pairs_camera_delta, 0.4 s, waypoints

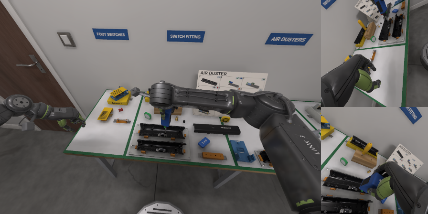R 24 29 563, 0 70 72, 34 -67 66, 35, tips 16 21 124, 21 71 125, 5 71 125, -12 68 122, -28 88 110. L -409 101 590, -1 71 70, -82 40 -41, 18, tips 15 -24 124, 15 -70 125, 6 -43 74, -10 -40 66, -22 -39 60. Base. Camera 634, 0 -71 -70

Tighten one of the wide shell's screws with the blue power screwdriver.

R: position x=+1 y=+7 z=+5 rotation rx=-0.5 ry=+0.2 rz=-0.1 grip=-15 thumb thumb_x=+2 thumb_y=+44 thumb_z=-19 index index_x=-1 index_y=-25 index_z=-9 middle middle_x=+0 middle_y=-14 middle_z=-5 ring ring_x=+1 ring_y=-6 ring_z=-1 little little_x=+0 little_y=+1 little_z=+0 | L: position x=+0 y=+0 z=+0 grip=+1 thumb thumb_x=+0 thumb_y=+1 thumb_z=+0 index index_x=+0 index_y=+0 index_z=+0 middle middle_x=+0 middle_y=+0 middle_z=+0 ring ring_x=+0 ring_y=+0 ring_z=+0 little little_x=+0 little_y=+0 little_z=+0 | base forward=+0 left=+0 turn_left=+0.0
